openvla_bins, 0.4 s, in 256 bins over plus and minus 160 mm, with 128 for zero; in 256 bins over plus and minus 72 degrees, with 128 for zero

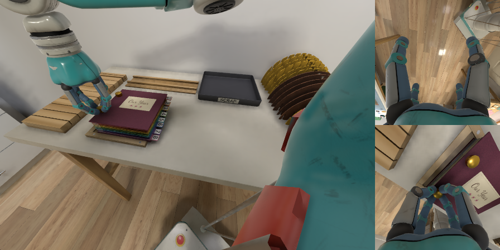R -227 -46 324, 0 70 72, 97 17 -16, 13, tips 0 -12 124, 14 0 123, 0 14 123, -13 0 124. L -518 90 -224, 0 70 72, 71 -50 50, 126, tips 0 73 123, 73 0 123, 0 -73 123, -73 0 123. Base. Head -45 46. Camera 249, 0 -70 -72

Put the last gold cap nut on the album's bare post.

127 127 129 128 128 128 0 128 128 128 128 128 128 128 128 128 128 128 128 128 128 128 128 128 128 255 128 128 128 128 128 128 128 128 128 128 128 128 128 128 128 128 128
